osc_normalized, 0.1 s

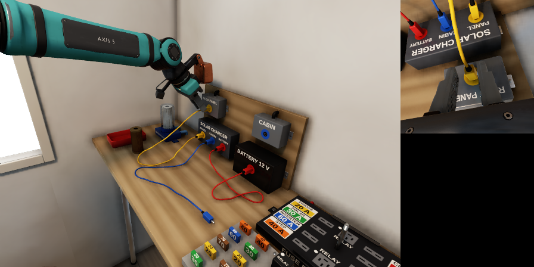R 659 343 181, 57 16 -80, -27 96 0, 26. Camera 441 -390 436, 26 86 -43, 96 -27 3

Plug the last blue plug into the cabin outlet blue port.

[-0.083, -0.056, 0.008, 0.001, -0.003, -0.103, 0.48]
